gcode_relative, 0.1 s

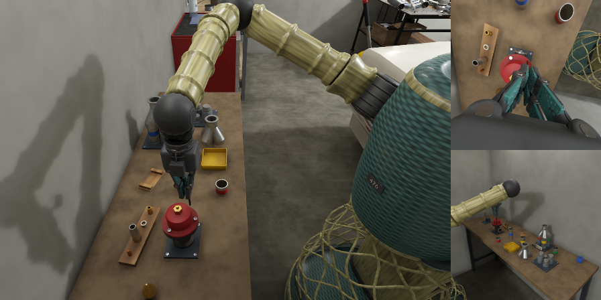R 690 -104 213, 0 -1 -100, -95 31 0, 4. Camera 688 374 735, -17 -75 -64, -98 22 0

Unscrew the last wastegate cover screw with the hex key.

G91 G1 X6.6 Y-4.5 Z-0.7 A0.0 B-0.1 C-12.4 S0.0
